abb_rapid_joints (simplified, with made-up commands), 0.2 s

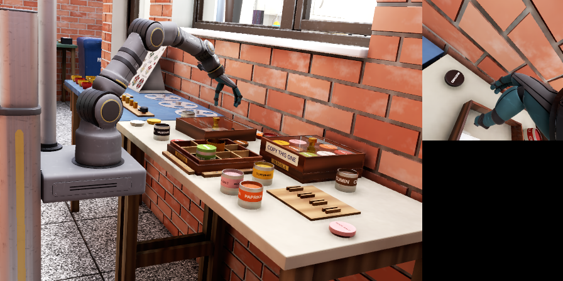R joints -20 30 10 75 -37 51 58, 584 198 897, 0 0 -100, 97 -23 0, 62, tips 13 2 104, 18 76 106, 3 76 105. Torso joints 400. Base. Camera -254 -1258 1175, 46 85 -25, 89 -45 9
MoveAbsJ [-20.0,29.9,9.7,75.3,-37.0,51.1,58.0], v10, fine, tool0;
g_MoveTo 62.1;
Set_thumb [12.8,1.6,104.5];
Set_index [17.8,76.3,105.5];
Set_middle [3.2,76.3,105.4];
Set_torso [400.1];
Set_base [0.0,0.0,0.0];

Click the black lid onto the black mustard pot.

MoveAbsJ [-20.7,44.3,14.1,55.6,-35.4,51.4,44.5], v400, fine, tool0;
g_MoveTo 62.3;
Set_thumb [12.9,1.4,104.5];
Set_middle [3.2,76.4,105.4];
